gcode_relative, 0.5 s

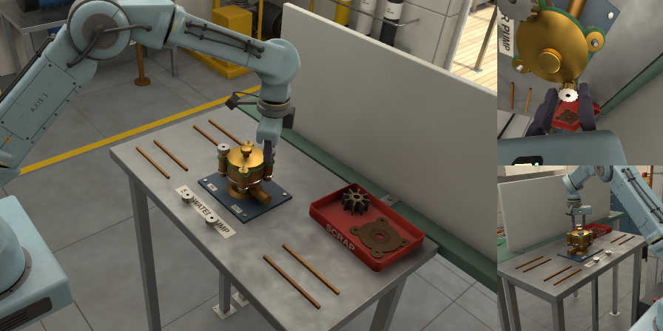R 630 -183 118, 0 0 -100, 77 64 0, 34. Base. Camera 31 -811 717, 52 61 -60, 78 -63 4

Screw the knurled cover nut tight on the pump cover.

G91 G1 X-16.3 Y4.3 Z0.6 A-0.2 B0.4 C62.3 S34.3
